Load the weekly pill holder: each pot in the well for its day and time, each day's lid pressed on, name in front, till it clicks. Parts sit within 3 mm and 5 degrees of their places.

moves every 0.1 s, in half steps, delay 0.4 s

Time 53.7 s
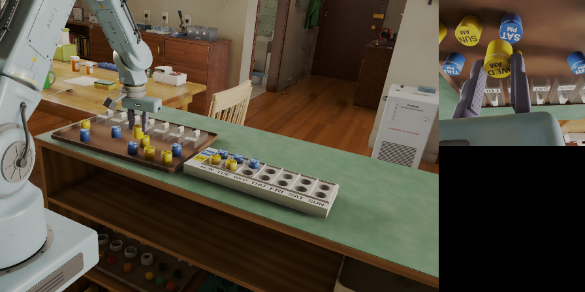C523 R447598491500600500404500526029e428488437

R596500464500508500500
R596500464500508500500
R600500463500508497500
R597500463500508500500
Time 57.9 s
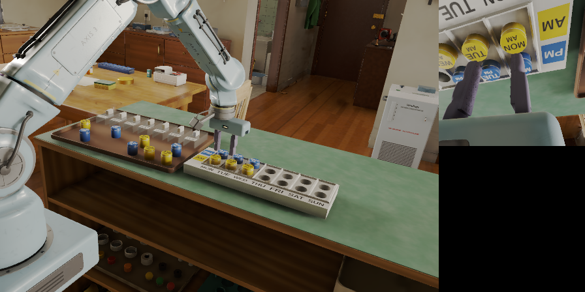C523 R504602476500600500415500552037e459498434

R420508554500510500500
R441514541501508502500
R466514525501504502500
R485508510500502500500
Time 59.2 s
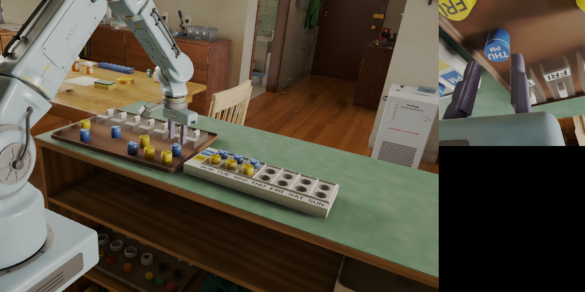C523 R473605497500600500422500563037e439499447

R503510497
R502506499
hold
hold
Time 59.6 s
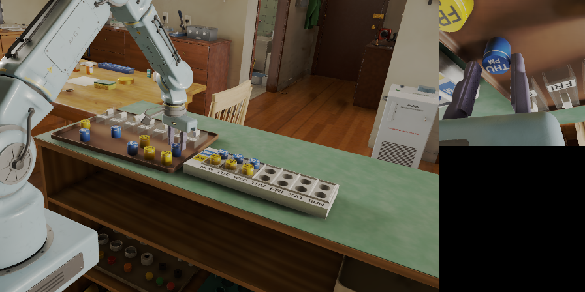C523 R473610496500600500422500563037e440502449

R502502499500500500496
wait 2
R502486499500498500500
R507466496500496500500
R531446486500494500500
R558440476500492500500
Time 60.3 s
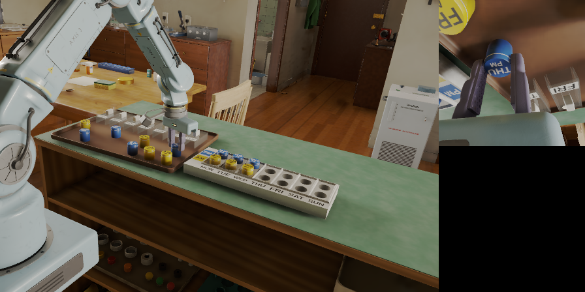C523 R473611496500600500422500563029e441502449

R580452464500492500500
R592474459500492500500
R598490457500492500500
R598498457500494500500
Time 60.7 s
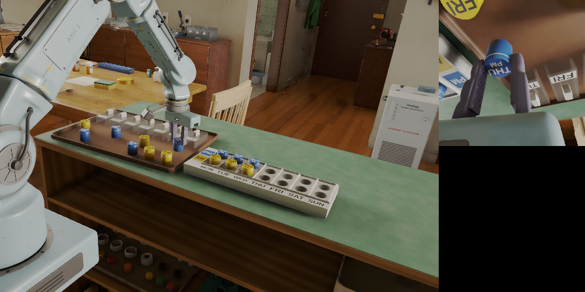C523 R476604495500600500420500561029e441499445

R598500457500494500500
R602502456500492500500
R599500456500492500500
R599500456500492500500
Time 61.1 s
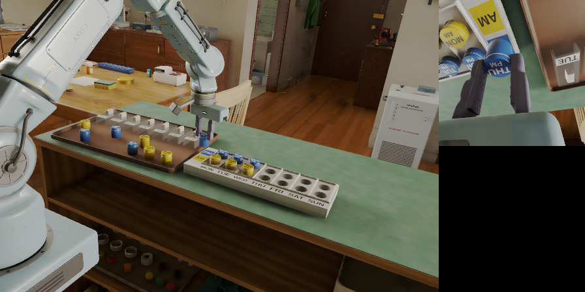C523 R496597487500600500417500555029e452497438

R598500457499492498500
R590502461500494497500
R567506470502496499500
R541510480500496500500
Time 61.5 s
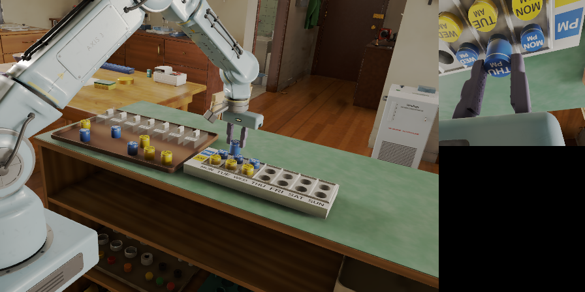C523 R518597477499600500414499551029e465502434

R517508493
hold
hold
R500516500
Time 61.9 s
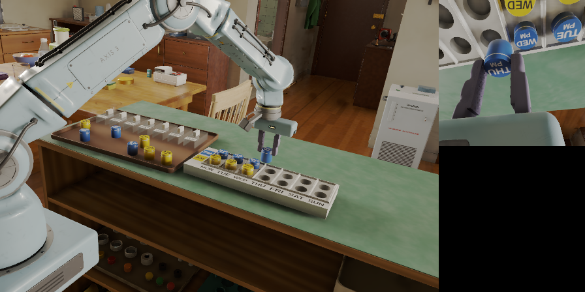C523 R537598469500600500411500547029e476509429

R502534499
R500536500
R500528500
R500524500
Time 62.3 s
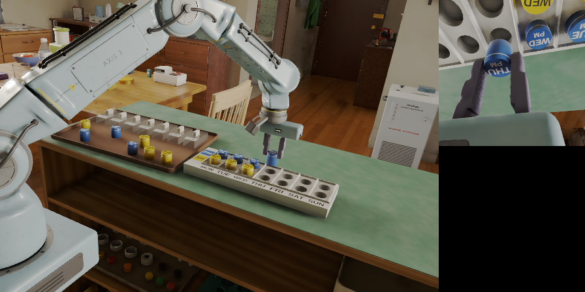C523 R539599468500600500411500545029e478511429

R500520500
R500512500
hold
hold
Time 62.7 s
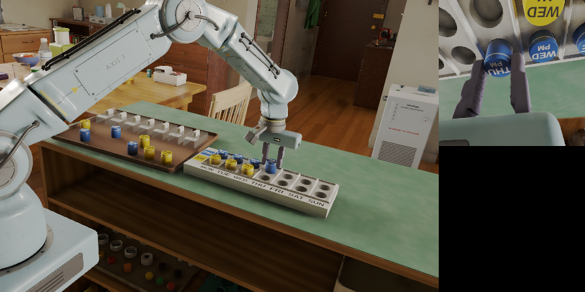C523 R539606468500600500411500545029e480514430

hold
hold
R500500500500500500510
R500500500500500500508
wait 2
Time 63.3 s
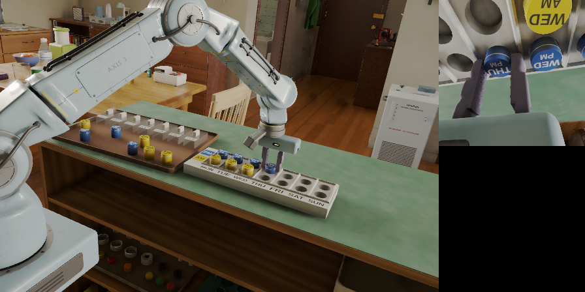C523 R539608468500600500411500545029e481515431

hold
hold
R497484503
R490468506e483482505
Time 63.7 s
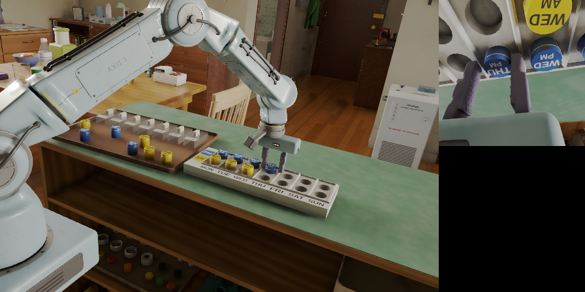C523 R539608468500600500411500545037e481515431

R459468520500502500500
R427476535500504500500
R408490541500506500500
R405498543500506500500
R402502546500504500500
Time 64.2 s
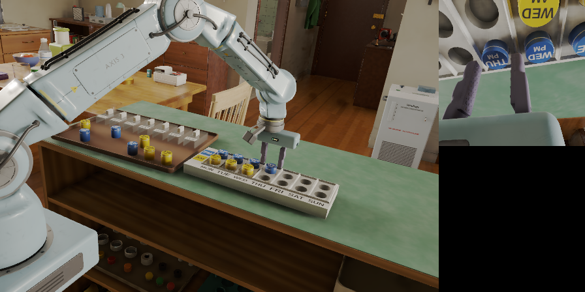C523 R537604469500600500411500546037e479513431

R401502544500504500500
R402502543500506500500
R402502546501506502500
R402502546500504503500
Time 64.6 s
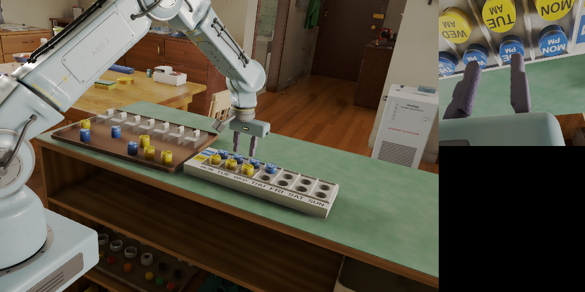C523 R517602478500600500413500549037e467505435

R404502545498504501500
R401504544500506500500
R401502544500506500500
R401502544500504500500
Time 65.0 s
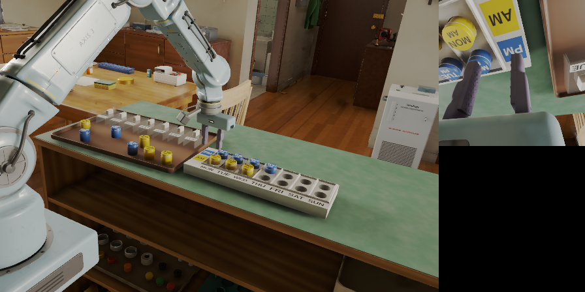C523 R495603488500600500415500553037e454500440

R399502546500504500500
R404502545500506500500
R402502546500506500500
R404502545500506500500
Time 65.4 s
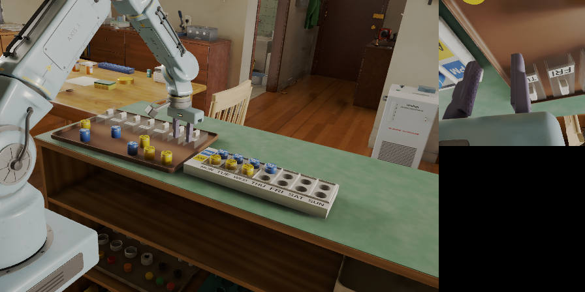C523 R473603497500600500417500556037e441499445

R402502543501504502500
R401504544501504502500
R404504545498506501500
R402502546500506500500
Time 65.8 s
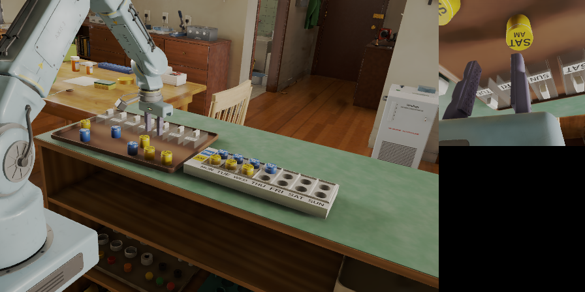C523 R451604506501600500420501559037e428499450

R399502546500504500500
R402502543500504500500
R405502543501506502500e439530519
R405502543501506502500
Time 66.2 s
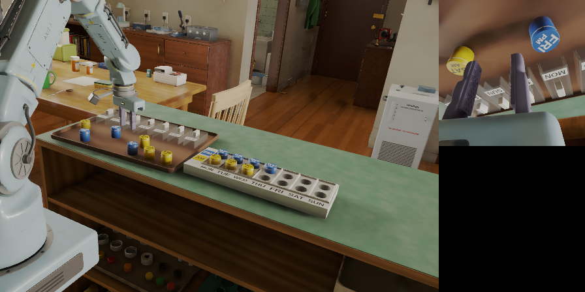C523 R430604516500600500422500563037e415502454

R408504544500504500500
R431502534
R456502520500502500500
R480500507
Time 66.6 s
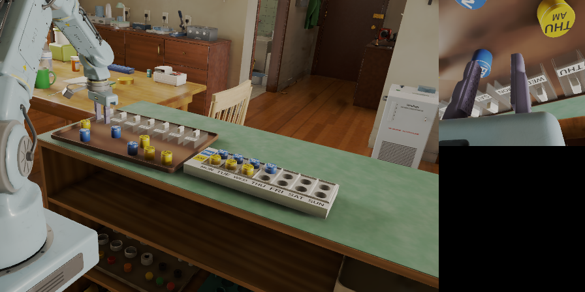C523 R408605525500600500425500566037e402507458

R494500502
hold
R500500500
R500502500
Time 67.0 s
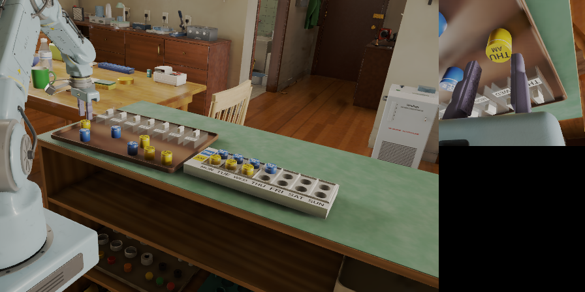C523 R394605531500600500426500567037e393514460

R503514500
R506528500500502500500
R504528499
R503520497500500500489
R503512497
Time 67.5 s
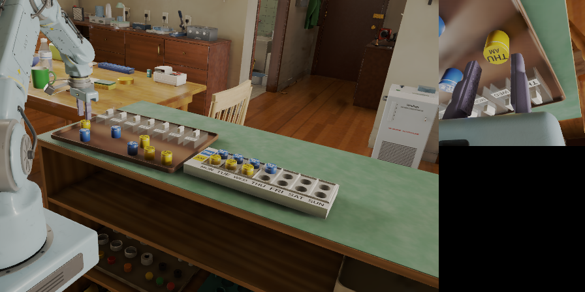C523 R394605531500600500426500567037e392514460

R503506497
hold
hold
R503486497500500500496
